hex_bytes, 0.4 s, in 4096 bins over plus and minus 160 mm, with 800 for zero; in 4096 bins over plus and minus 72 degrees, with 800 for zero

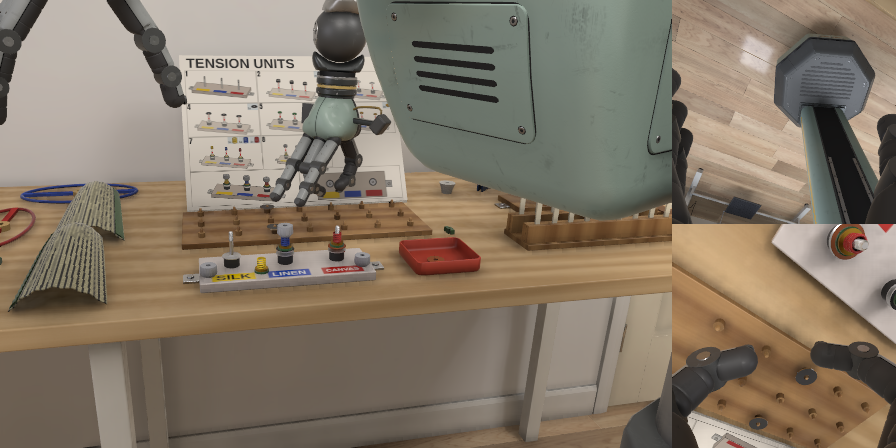R -3 267 884, -4 100 -6, -58 -7 -81, 32, tips 0 -26 129, 23 102 129, 0 24 131, -23 100 131. L -208 74 515, 0 100 0, 81 0 59, 126, tips 0 76 145, 23 -74 147, 0 -74 147, -23 -74 147. Base. Camera 356, 1 34 94, 100 -2 0

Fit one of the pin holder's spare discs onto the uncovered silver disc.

44690586A824804820BDF8008008008008008008008008008008008008037F6803800800800000800800800800800800800800800800800800800800800
